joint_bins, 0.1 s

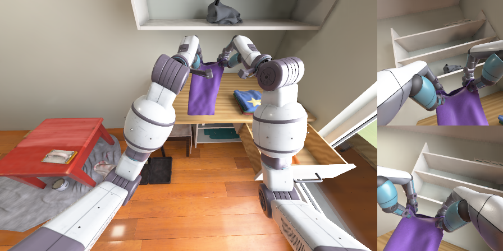R joints 61 15 -3 123 28 -62 16, 803 -137 1157, 69 41 -60, 65 3 76, 0, tips 21 47 154, 29 64 155, 6 60 154. L joints 68 8 -28 122 -4 -67 38, 799 -36 1157, 72 -34 -60, -65 -4 -76, 0, tips 20 -43 153, 29 -61 154, 6 -58 153. Torso joints 401. Base. Head 0 46. Camera 232 6 1352, 69 0 -72, 0 -100 0

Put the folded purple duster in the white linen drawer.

128 127 127 127 127 128 128 0 128 128 128 128 128 128 128 128 128 128 129 129 127 129 129 128 0 128 128 128 128 128 128 128 128 128 128 129 118 120 128 128
